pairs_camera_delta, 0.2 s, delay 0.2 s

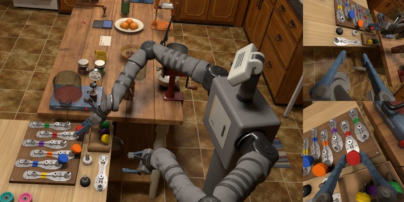R -362 146 1841, -69 55 48, 15 -53 83, 46. L -97 272 1561, -58 18 79, 30 -86 42, 53. Camera 1346, 9 -76 -65

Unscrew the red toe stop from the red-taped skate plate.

R: position x=+0 y=-3 z=-3 rotation rx=+38.7 ry=-35.9 rz=-30.0 grip=-9 | L: position x=+0 y=+0 z=+0
